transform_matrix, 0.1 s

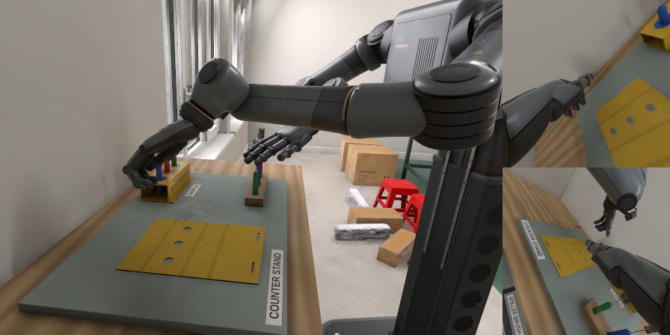R 427 55 143, 16 4 -99, 92 35 17, 28, tips 58 103 74, 33 143 97, 6 153 102, -22 144 97. L 690 199 155, 1 24 -97, -99 13 3, 0, tips 67 -95 80, 27 -73 101, 6 -76 107, -15 -71 102. Base. Camera 593 757 390, -11 -94 -32, -99 10 4
right matrix: -0.353 0.922 0.161 0.427 0.935 0.351 0.042 0.055 -0.018 0.165 -0.986 0.143; gripper: 0.028; thumb: 0.058 0.103 0.074; index: 0.033 0.143 0.097; middle: 0.006 0.153 0.102; ring: -0.022 0.144 0.097
left matrix: -0.135 -0.991 0.005 0.690 -0.961 0.132 0.243 0.199 -0.242 0.027 -0.970 0.155; gripper: 0.000; thumb: 0.067 -0.095 0.080; index: 0.027 -0.073 0.101; middle: 0.006 -0.076 0.107; ring: -0.015 -0.071 0.102
base: 0.000 0.000 0.000

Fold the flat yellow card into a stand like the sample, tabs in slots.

right matrix: -0.398 0.908 0.128 0.433 0.917 0.389 0.093 0.070 0.034 0.154 -0.987 0.095; thumb: 0.058 0.104 0.074
left matrix: -0.162 -0.987 0.020 0.716 -0.945 0.161 0.283 0.190 -0.283 0.027 -0.959 0.110; ring: -0.015 -0.071 0.101
